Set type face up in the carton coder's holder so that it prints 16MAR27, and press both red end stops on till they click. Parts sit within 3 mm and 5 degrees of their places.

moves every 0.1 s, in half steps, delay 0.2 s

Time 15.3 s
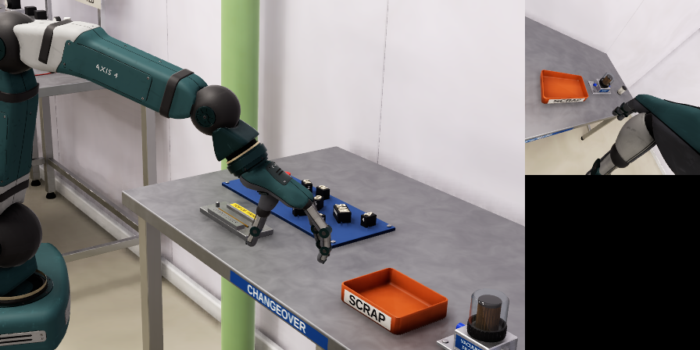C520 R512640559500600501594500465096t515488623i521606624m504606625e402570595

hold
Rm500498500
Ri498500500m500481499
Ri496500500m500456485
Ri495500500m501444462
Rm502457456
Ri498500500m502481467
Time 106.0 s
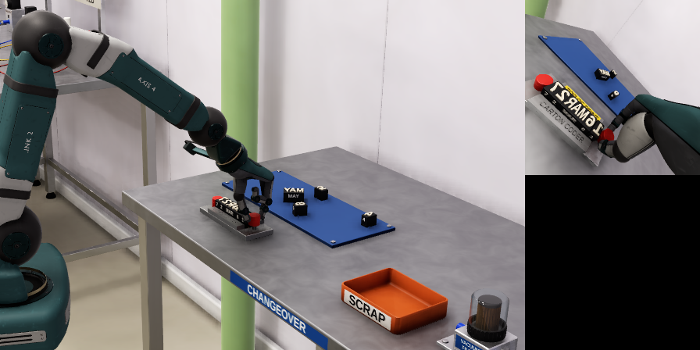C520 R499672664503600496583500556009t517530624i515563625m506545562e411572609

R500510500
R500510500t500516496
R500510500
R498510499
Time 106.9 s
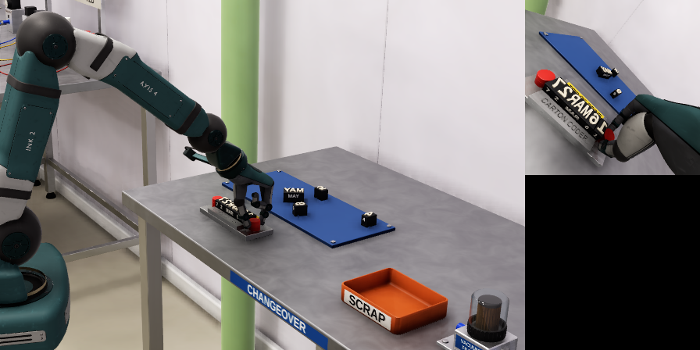C520 R499674664503600496583499556009t516530624i515563625m506545562e412572610

R498498499
hold
hold
R501498498
hold
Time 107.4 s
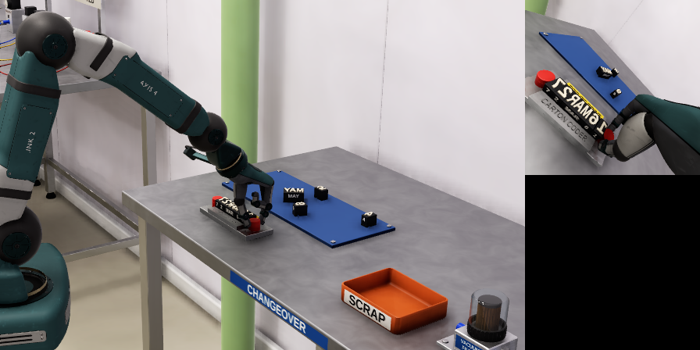C520 R499674664503600496583500556009t516530624i515563625m506545562e412572610

hold
Rt499512496i502488496
R500496500t500504499i501496499
Rt500499500i500501500
R500494500t500497500i500503500
R500490500t500495500i500505500
R500484500t499483500i500517500m500499505
R500464500502502501500t499480500i500520500m500499506
R500438500504506501500t499484500i500515500m500500506
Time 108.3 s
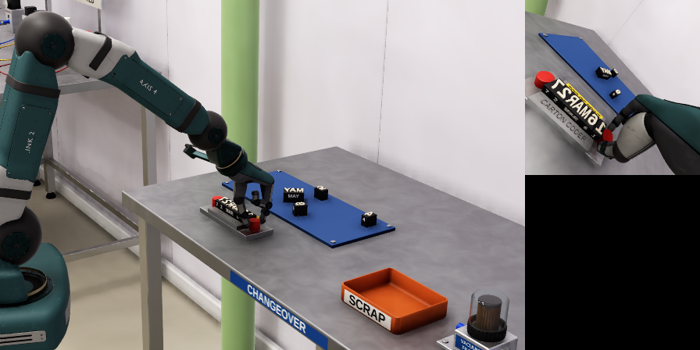C520 R499672664503600496583500556015t516526625i515568625m506545562e411572609

R498418499509514505500m500500506
R497412501516524508500t500498500m500500506
R497414501521532512500
R497424501523534513500
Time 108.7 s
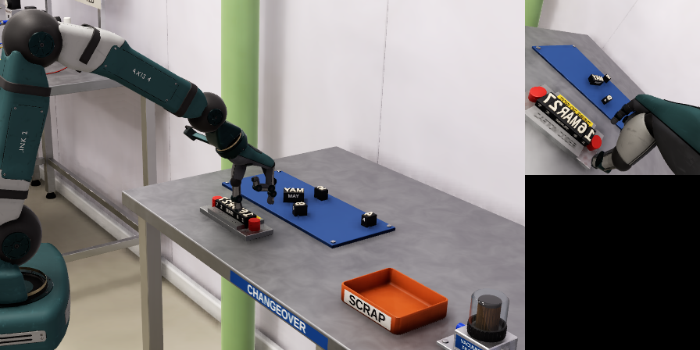C520 R499657664500600502588499548042t515508625i515585626m506544572e405570605

R497448501516526508500m500500501
R499472502509514504500
R500488500504506501500
R500496500
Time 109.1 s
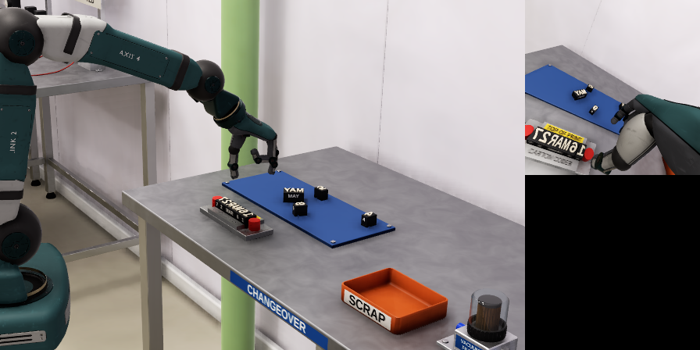C520 R498645665496599515595500531041t515508625i515585626m506544574e400570603

hold
hold
hold
hold
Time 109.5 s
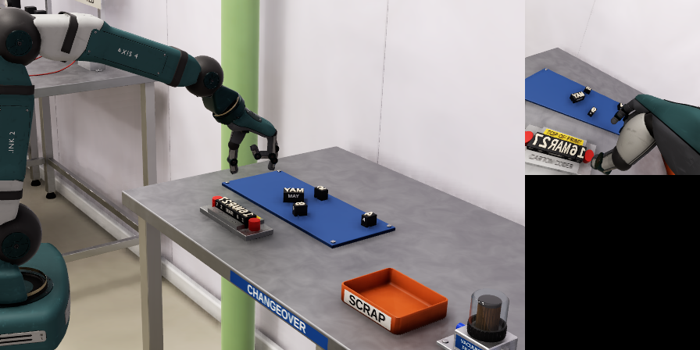C520 R498645665495599516595500530041t515508625i515585626m506544574e400570603

hold
hold
hold
hold
